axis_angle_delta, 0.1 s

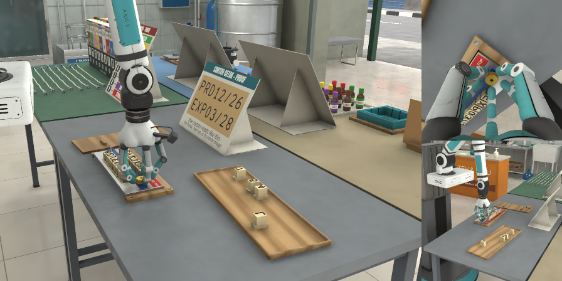R 401 19 49, 0 0 -100, -99 16 0, 37, tips 0 -27 146, 25 -8 147, 16 21 147, -15 21 147, -26 -8 146. Base. Camera 197 -1053 530, 33 88 -34, 94 -34 0

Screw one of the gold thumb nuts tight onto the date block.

position: 0.0 0.0 -0.1; rotation: 0.12 -0.14 -0.98 0.4; gripper: 3.3; thumb: 0.0 0.3 0.0; index: -0.4 0.0 0.0; middle: -0.2 -0.3 0.0; ring: 0.2 -0.3 0.0; little: 0.3 0.1 0.0
base: 0.0 0.0 0.0
